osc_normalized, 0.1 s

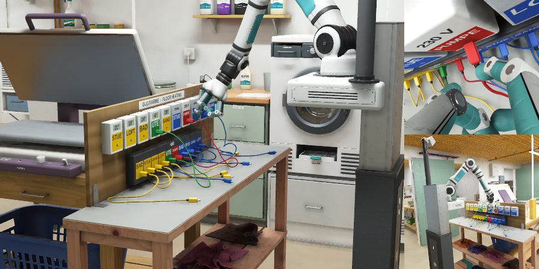R 595 -127 199, 49 29 -82, -84 -10 -54, 39, tips 0 28 101, 19 -6 147, 16 22 108, -16 22 108, -19 -6 146. Base. Camera -346 2102 562, 38 -91 -18, -92 -38 0

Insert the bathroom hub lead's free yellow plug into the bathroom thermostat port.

[-0.040, 0.010, 0.018, -0.007, 0.004, 0.111, 0.51, 0.000, 0.000, 0.000, 0.000, 0.000, 0.000, 0.000, 0.000, 0.000, 0.000, 0.000, 0.000, 0.000, 0.000, 0.000, 0.000, 0.000, 0.000]
